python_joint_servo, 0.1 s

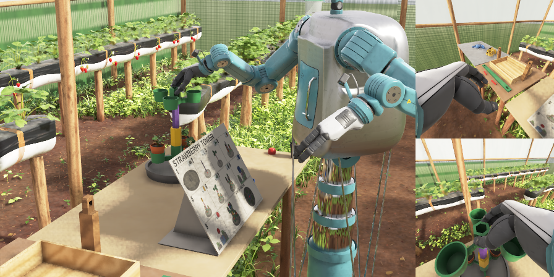R joints 29 40 -24 121 1 -99 116, 527 -338 1072, 64 15 -75, 23 -97 1, 33, tips 15 22 125, 22 70 125, 5 70 126. L joints -49 35 74 130 75 -61 48, 280 522 1111, 49 -41 -76, -65 -76 0, 53, tips 15 -13 124, 21 -81 125, 4 -81 125. Torso joints 395. Base. Camera 651 1690 1520, -11 -95 -30, -99 12 0
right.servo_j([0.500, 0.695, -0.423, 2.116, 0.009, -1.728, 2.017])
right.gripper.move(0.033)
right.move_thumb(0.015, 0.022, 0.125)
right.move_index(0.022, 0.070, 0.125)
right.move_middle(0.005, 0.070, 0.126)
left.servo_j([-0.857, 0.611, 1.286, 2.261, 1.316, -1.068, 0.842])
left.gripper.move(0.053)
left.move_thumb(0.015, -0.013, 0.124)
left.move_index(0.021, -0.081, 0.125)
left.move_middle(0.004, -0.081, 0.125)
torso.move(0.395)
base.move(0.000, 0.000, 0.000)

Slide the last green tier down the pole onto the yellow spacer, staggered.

right.servo_j([0.492, 0.694, -0.425, 2.114, 0.002, -1.720, 2.021])
right.gripper.move(0.018)
right.move_thumb(0.016, 0.044, 0.120)
right.move_index(0.021, 0.058, 0.122)
right.move_middle(0.005, 0.061, 0.123)
